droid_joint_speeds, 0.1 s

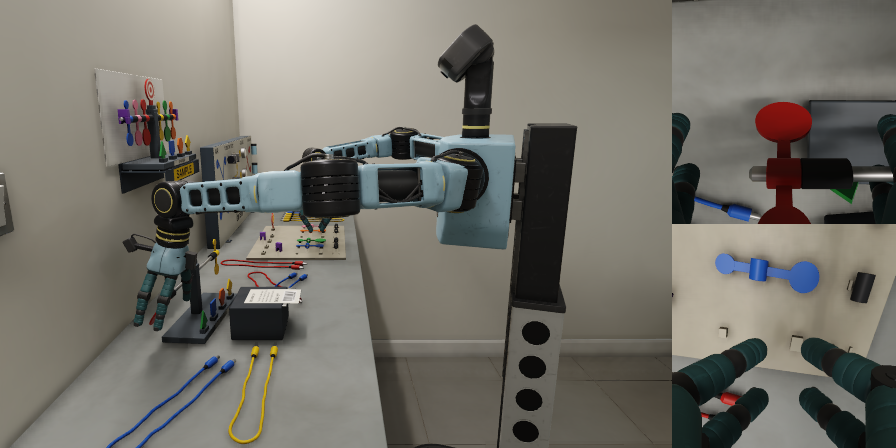R joints 99 40 -105 82 -82 82 11, 547 -218 100, 0 0 -100, -87 -49 0, 20, tips 19 -18 131, 19 18 131, -19 18 131, -19 -19 131. L joints 98 57 -107 65 -86 71 -68, 591 457 96, 20 5 -98, 26 -97 1, 112, tips 19 66 132, 19 -66 131, -19 -66 131, -19 66 131. Torso joints 694. Base. Camera -13 1138 470, 33 -91 -24, -94 -34 0

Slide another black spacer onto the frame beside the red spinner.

[0.00, 0.00, 0.00, 0.00, 0.00, 0.00, 0.00, 0.83, 0.000, 0.000, 0.000, 0.000, 0.000, 0.000, 0.000, 0.000, 0.000, 0.000, 0.000, 0.000, 0.13, 0.01, 0.05, 0.01, -0.01, 0.17, 0.00, 0.16, 0.000, -0.045, 0.000, 0.000, 0.041, 0.001, 0.000, 0.047, 0.000, 0.000, -0.039, 0.000, 0.000, 0.000, 0.000, 0.00]
